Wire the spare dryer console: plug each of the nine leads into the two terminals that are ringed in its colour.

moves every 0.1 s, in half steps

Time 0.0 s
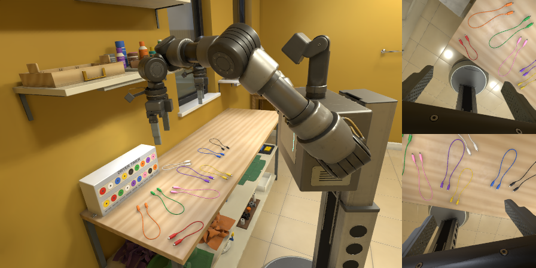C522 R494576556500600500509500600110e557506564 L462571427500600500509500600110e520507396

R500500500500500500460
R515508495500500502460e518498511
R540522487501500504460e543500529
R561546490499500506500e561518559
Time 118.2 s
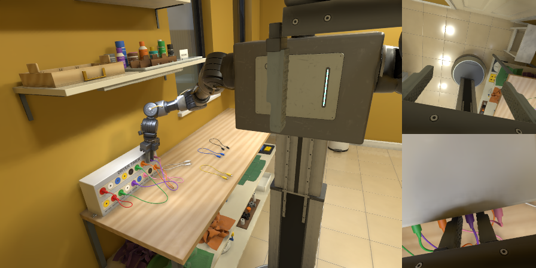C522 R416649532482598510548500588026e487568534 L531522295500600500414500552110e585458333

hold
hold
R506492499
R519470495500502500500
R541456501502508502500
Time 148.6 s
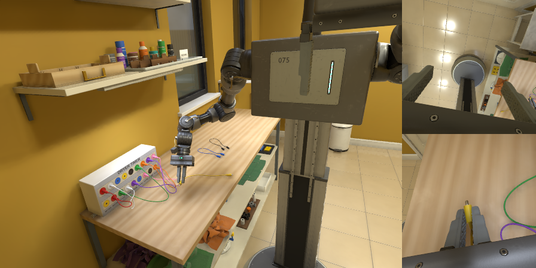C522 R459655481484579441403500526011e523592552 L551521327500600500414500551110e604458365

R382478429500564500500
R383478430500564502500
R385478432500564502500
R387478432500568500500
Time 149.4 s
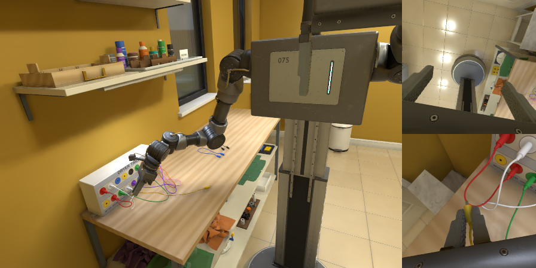C522 R413647454442579480469501595011e504611513 L551522327500600500414500551110e604458365

R447490476502576500500e391460482
R452496482500578500500
R447500485500578500500
R435522497500566500500
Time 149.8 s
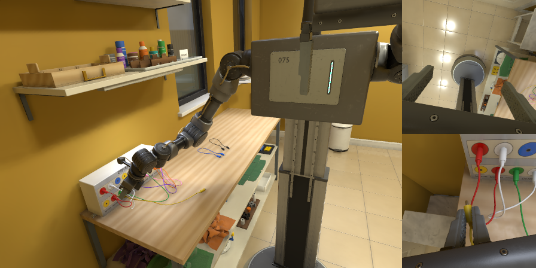C522 R402646450440579514524501597011e481602504 L551521328500600500414500551110e604458365

R425552511502552500500
R432572530500530500500
R446576543
R466566550
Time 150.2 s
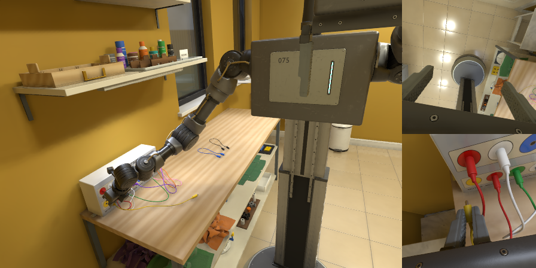C522 R388658455446579530548500588011e474599490 L551522327500600500414500551110e604458365

R481548544500498500500
R492528528
hold
R502504500
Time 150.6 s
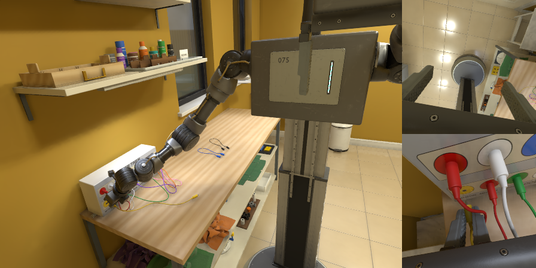C522 R385665461446579529548500588011e474600490 L551521328500600500414500551110e604458365

hold
hold
hold
R496500503
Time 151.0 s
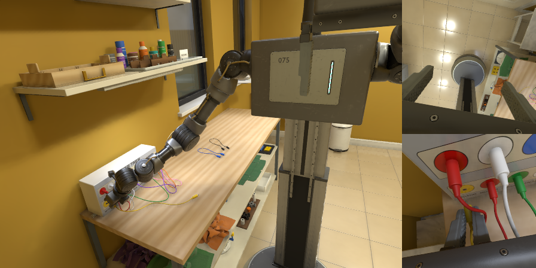C522 R385665461446579529548500588011e474600490 L551522327500600500414500551110e604458365

R492502503
R488502504498500498500
R489500506
R489498506
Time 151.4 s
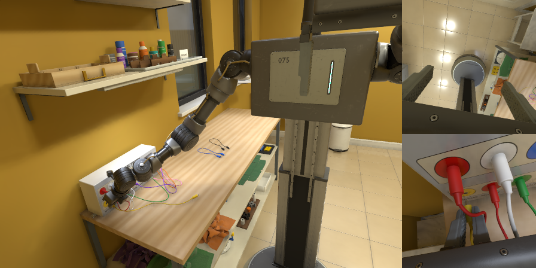C522 R383665462447580528548500588011e473599489 L551522327500600500414500551110e604458365

R491500508
R491500506
R491500506
R489498506
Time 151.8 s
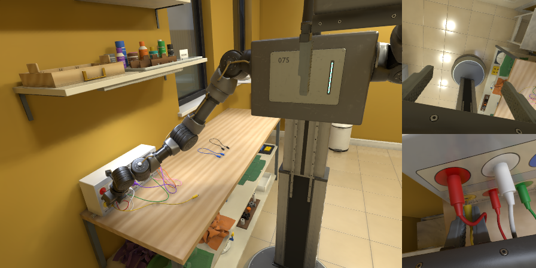C522 R381665463447580528548500588011e472598488 L551521327500600500414500551110e604458365

R489500506
R491500506
R489500506
R487500508
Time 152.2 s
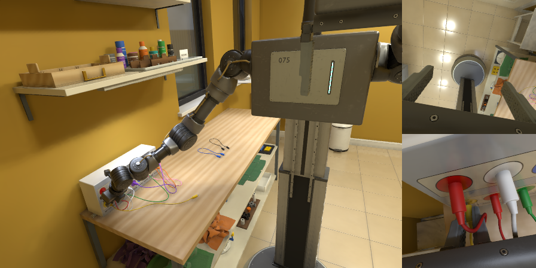C522 R380665464447580528548500588011e471598487 L551522327500600500414500551110e604458365

R485500509
R483500509
R481500509
R483500509
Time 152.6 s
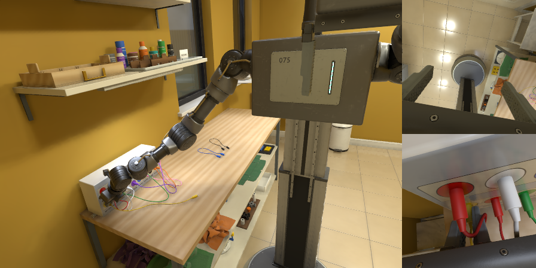C522 R379665465448580528547500588011e470597487 L552522327500600500414500551110e604458365

hold
R491500506
R496500503
R502500500
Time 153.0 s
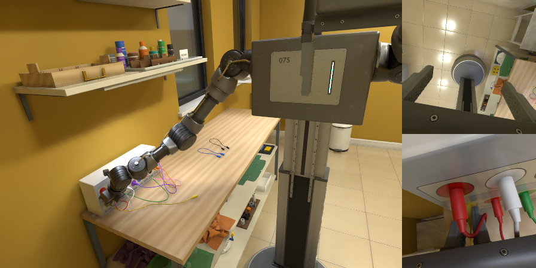C522 R379665465447580528548500588011e471597487 L551522327500600500414500551110e604458365

R506500497
hold
hold
hold
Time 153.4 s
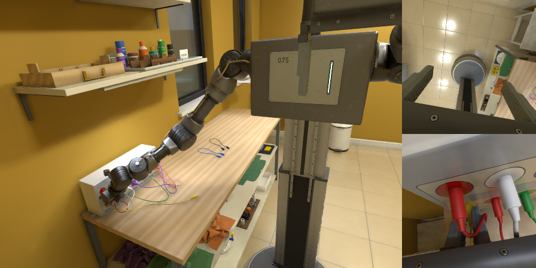C522 R379665465446579528548501588011e471597487 L551522327500600500414500551110e604458365

R502498500500500500500
hold
hold
hold
R502498500
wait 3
R502498500500500500516
hold
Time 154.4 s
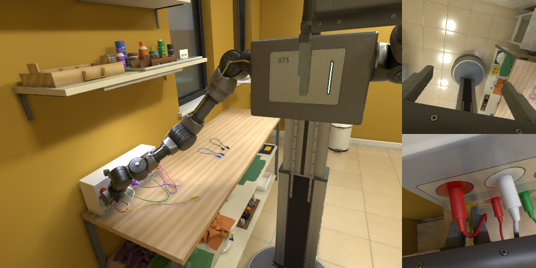C522 R379665465446579528548501588011e471597487 L551522327500600500414500551110e604458365

hold
hold
hold
R511484494
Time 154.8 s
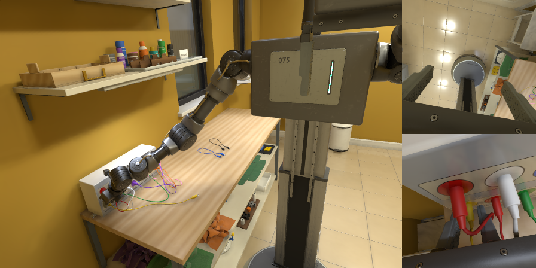C522 R379665464446579529548501588027e471597487 L551522327500600500414500551110e604458365

R530460485
R548430472
R562408459
R569398454
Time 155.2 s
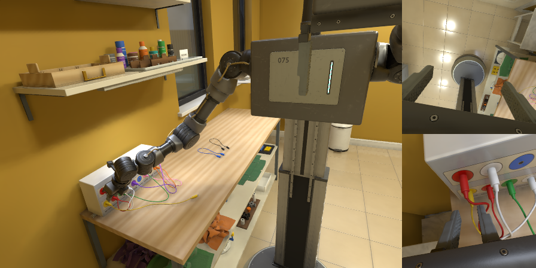C522 R390649458446579528547501588027e474600495 L551521328500600500414500551110e604458365

R571398454
R584420468499508496500
R602450491496516490500
R613494522494526487500
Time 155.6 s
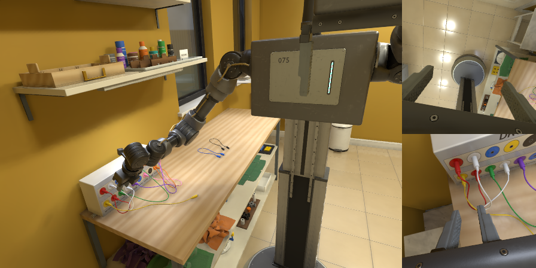C522 R408635453451582530553501585027e474598501 L551522327500600500414500551110e604458365

R615530546491534483500
R617552555489538484500
R617560557487540484500e571532547
R615560558485542484500e577532548
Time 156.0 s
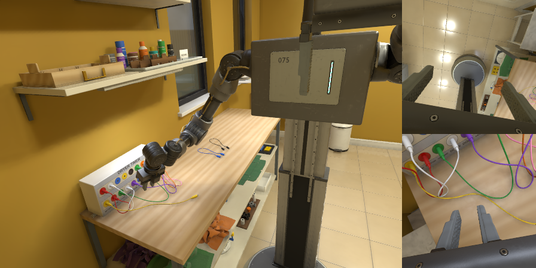C522 R432646464469589533574501567027e484603511 L551521327500600500414500551110e604458365

R615560558486544486500e581528547
R608556553486554488500e574522540
R599550548487566492500
R582540539487576494500
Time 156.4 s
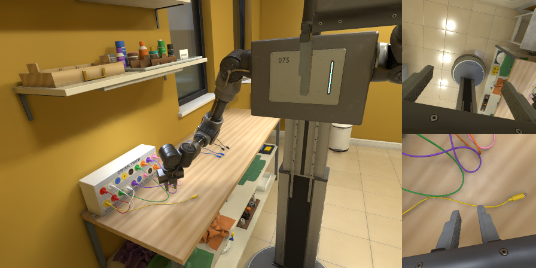C522 R454657474489594532595501531027e500608519 L551521327500600500414500551110e604458365

R564532530489580496500
R552526522491580497500e546516494
R548522518494578501500e561520488
R548522518494578501500e569520488
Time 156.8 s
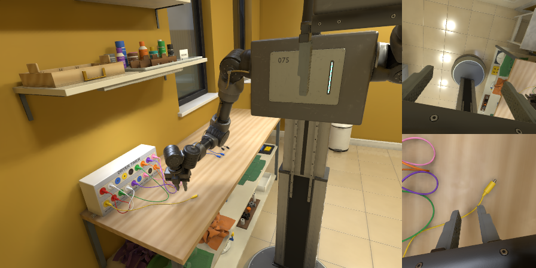C522 R465662479507596526597500474027e511611518 L551522327500600500414500551110e604458365

R546522519492578503500
R541520517494574503500
R539520516494568503500
R531516513496554503500
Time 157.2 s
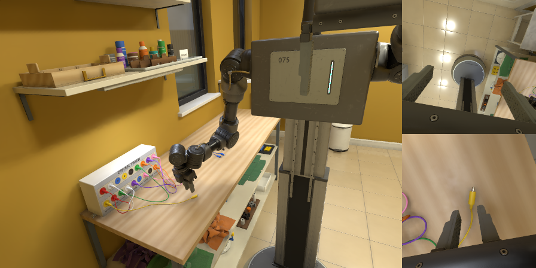C522 R474666483516598515571499429027e522614517 L551521327500600500414500551110e604458365

R522512509498542502500
R513506506500524502500
R507502503500510502500
hold
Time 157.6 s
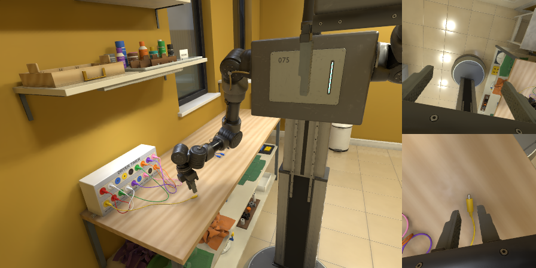C522 R476667484517598512559500419027e527614517 L551522327500600500414500551110e604458365

hold
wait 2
R500500498
hold
R500500498
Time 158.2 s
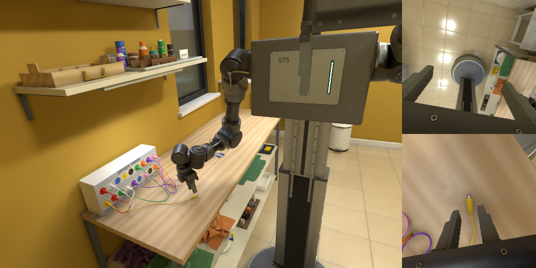C522 R476668483517598512559500419027e527614517 L551522327500600500414500551110e604458365

hold
hold
R502512502500508500500
R504528501500516500500
R505540503500518500500
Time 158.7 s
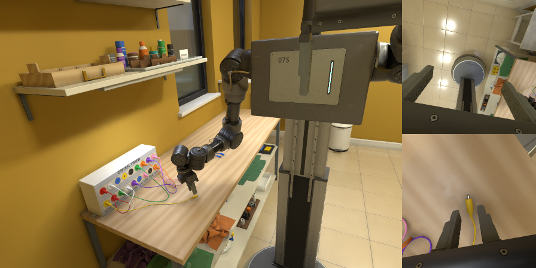C522 R476670483517598511555500416027e528615515 L551521327500600500414500551110e604458365

R504544501500516500500
R502538502
R502528500
R500514500
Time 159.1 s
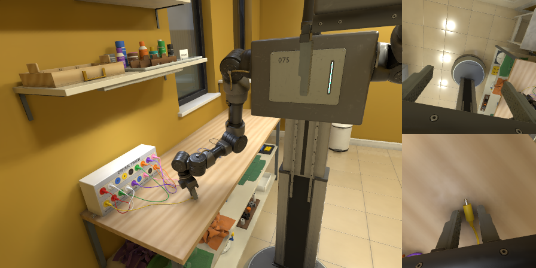C522 R477678484518598510549500413027e531617508 L551522327500600500414500551110e604458365

hold
hold
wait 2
R500500500500500500473
hold
